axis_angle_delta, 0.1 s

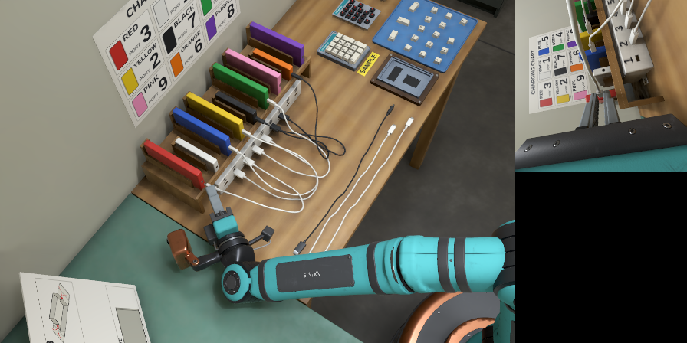R 814 86 110, 79 -61 0, 0 0 -100, 11. Camera 380 472 1199, 30 -39 -87, -86 -51 -6

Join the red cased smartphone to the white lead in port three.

position: 0.1 0.0 0.0; rotation: -0.02 0.01 -1.00 1.5; gripper: 0.0
